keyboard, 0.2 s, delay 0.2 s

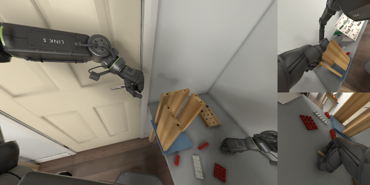R 493 642 145, 0 100 0, -99 0 16, 10, tips 14 24 90, 15 55 91, 5 37 63, -8 34 56, -18 33 50. L -4 293 265, 19 98 -6, -94 20 28, 0, tips 61 -72 58, 17 -35 53, 4 -34 53, -8 -31 49, -18 -31 46. Base. Camera 1399, 0 73 68, 100 0 0

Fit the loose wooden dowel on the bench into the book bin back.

R> x8 index 0 -3 -1
